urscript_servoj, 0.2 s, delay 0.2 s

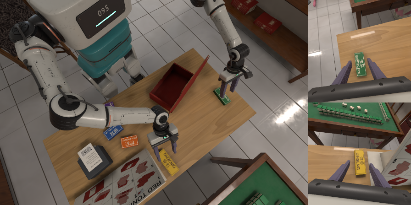R joints 93 17 -126 74 -117 62 95, 650 -208 850, 49 -32 -81, -39 -91 12, 76. L joints 86 28 -111 47 -76 48 -2, 697 274 844, 35 -12 -93, -33 -94 0, 61. Torso joints 386. Base. Camera 604 -238 1600, -22 24 -94, 75 66 -1
servoj([1.6260, 0.2979, -2.1933, 1.2968, -2.0506, 1.0741, 1.6537]) # right
rq_move(104) # right
servoj([1.4934, 0.4940, -1.9458, 0.8262, -1.3205, 0.8434, -0.0382]) # left
rq_move(133) # left
set_torso([0.386])
set_base([0.000, 0.000, 0.0000])

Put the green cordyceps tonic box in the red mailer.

servoj([1.5012, 0.2507, -2.1938, 1.0710, -2.0527, 0.9653, 1.5552]) # right
servoj([1.4086, 0.4560, -1.9292, 0.7414, -1.3108, 0.7951, -0.0870]) # left
set_base([0.000, 0.000, -0.0001])
